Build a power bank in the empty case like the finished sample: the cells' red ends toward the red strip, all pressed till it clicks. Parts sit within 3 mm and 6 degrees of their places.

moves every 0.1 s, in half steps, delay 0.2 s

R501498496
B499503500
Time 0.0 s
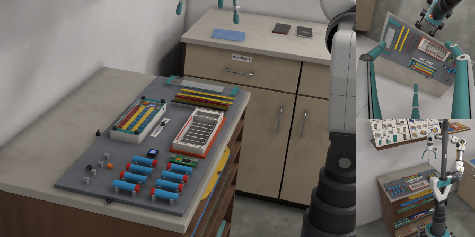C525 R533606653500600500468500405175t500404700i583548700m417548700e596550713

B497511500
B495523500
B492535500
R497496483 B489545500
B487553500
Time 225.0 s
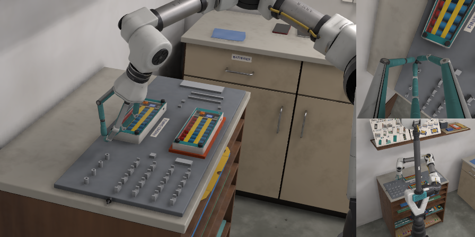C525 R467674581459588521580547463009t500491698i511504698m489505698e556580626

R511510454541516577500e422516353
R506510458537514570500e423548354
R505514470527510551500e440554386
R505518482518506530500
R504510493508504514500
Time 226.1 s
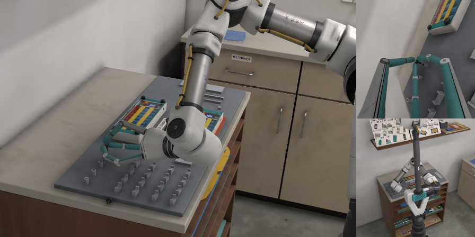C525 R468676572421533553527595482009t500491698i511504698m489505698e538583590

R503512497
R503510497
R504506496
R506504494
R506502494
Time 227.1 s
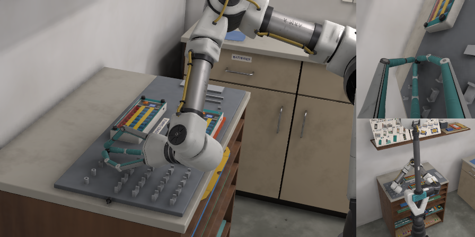C525 R469679571422533553527595482009t500491698i511504698m489504698e537585589

Rt500498500i497500499m504500499
Rt500494501i501503500m500502500
Rt500492502i503504501m497504501
Ri503504501m497504501
Rm497503501
Rm499501500
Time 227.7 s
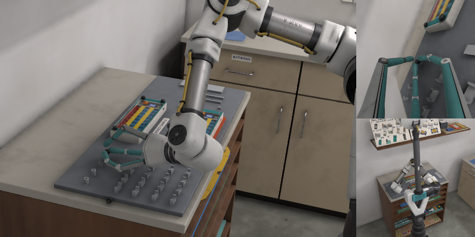C525 R469679571422533553527594482016t500485699i513507699m488506699e537585589

hold
R500496497
R500484497
R500474497497500494500
R500470500489500483500
R497474503479502467500
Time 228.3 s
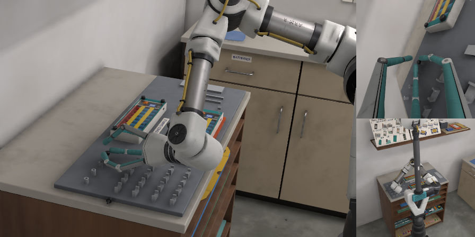C525 R469678571422533553527594482021t500483700i514509699m485509699e537585589

R494478506468502453500
R491482506461500440500e552466608
R489482505455500433500e550486607
R487484504453498431500
R482484504452500433500
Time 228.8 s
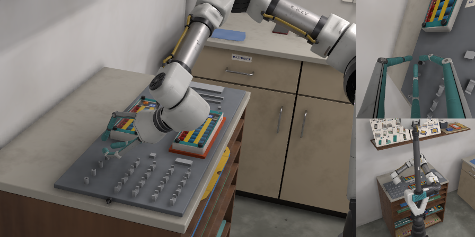C525 R469676572438565544554576464021t500483700i514509699m485509699e544577603

R481486507452498433500
R483490505453498434500
R486494505456498437500
R491500503467498451500
R494504500478498468500
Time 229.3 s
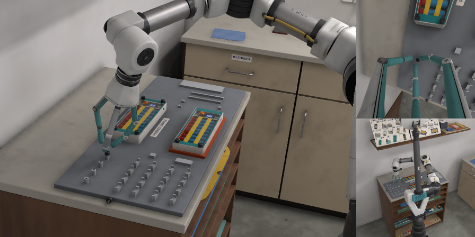C525 R468675572481597514580524445021t500483700i515509699m485509699e549584619

R500504497489498486500
R501500499
hold
hold
hold
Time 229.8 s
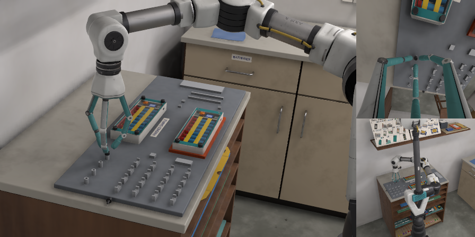C525 R468676572500600500583500445021t500483700i515509699m485509699e545594617

R501506499501502499500
R501514499
R501522499
R501522499
hold
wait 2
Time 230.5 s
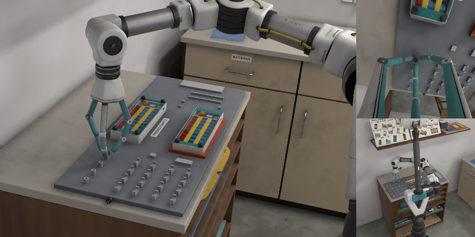C525 R468680572500600500583500444021t500483700i515509699m485509699e545595616

hold
Rt500505500i496498500m503498500
hold
Rt500505500i496497500m503498500
Rt500505500i496497500m503498500
Rt500505500m504498500
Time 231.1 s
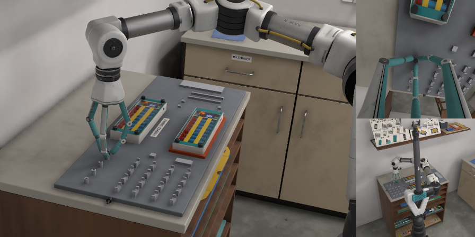C525 R468680572500600500583500444015t500487700i512507699m488507699e545596617

Rt500501500i499499500m501500500
Rt500506497i493495497m507496497
Rt500511495i486492494m513492494
Rt500514494i482490492m517490492
hold
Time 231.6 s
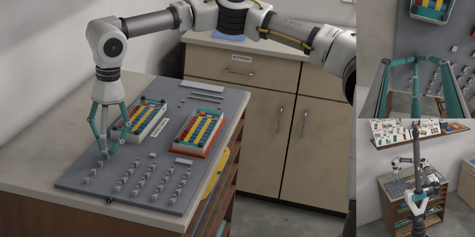C525 R468680572500600500583500444010t500490700i510506700m489507699e545596617

R501488496t500512496m516490493
R503470497
R508454506
R522446523
R544454549
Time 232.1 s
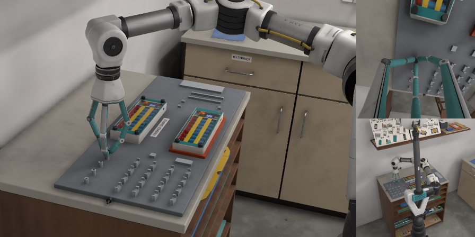C525 R468679572500600500583500444008t500492699i509506699m490506699e545595616

R565468576
R583484598
R591492609e589488601
R593496611
R594498609500498500500
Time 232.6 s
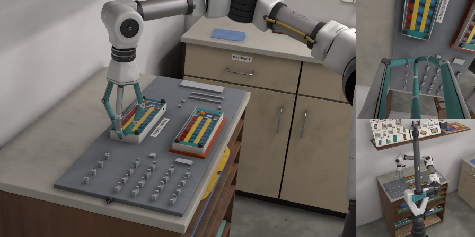C525 R478671584500600501583501444008t500492699i509506699m490506699e555590630

R594500609
R594498612
R594498612
R594496609
R594498609e615516556
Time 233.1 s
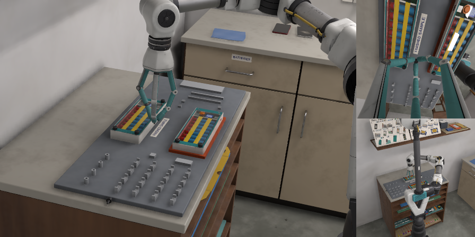C525 R499671609499600500583501445008t500492699i509506699m490506699e579589650

R593498611e617516543
R590498605
R582498593
R564504575
R542514546
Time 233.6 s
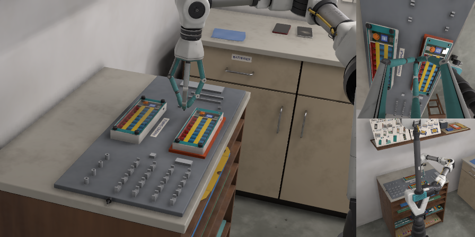C525 R520670634499600500583501445008t500492699i509506699m490506699e605593662

R521518522
R508512506
hold
hold
hold
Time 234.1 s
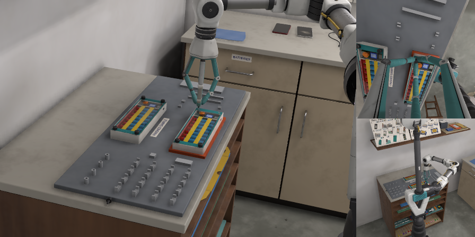C525 R529673645500600500583500445008t500492699i509506699m490506699e616597665

Rt500511496i482491492m517490493
R501498499
R501500499
R503504500
R503508500
R501510499
